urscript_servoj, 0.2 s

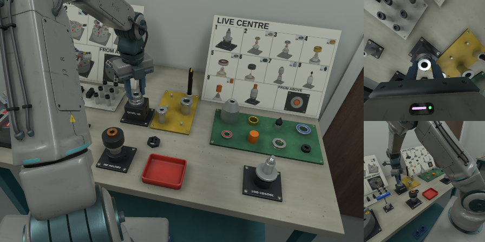R joints -21 38 -31 100 24 50 -53, 581 -9 101, -1 0 -100, 53 -85 -1, 34. Torso joints 555. Base. Camera -115 -136 635, 73 -3 -68, 0 -100 4
servoj([-0.3721, 0.6566, -0.5388, 1.7420, 0.4272, 0.8711, -0.9172])
rq_move(175)
set_torso([0.555])
set_base([0.000, 0.000, 0.0000])

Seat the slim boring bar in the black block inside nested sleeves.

servoj([-0.3698, 0.6622, -0.5350, 1.7428, 0.4298, 0.8635, -0.9183])
rq_move(255)
set_base([0.000, 0.000, -0.0003])
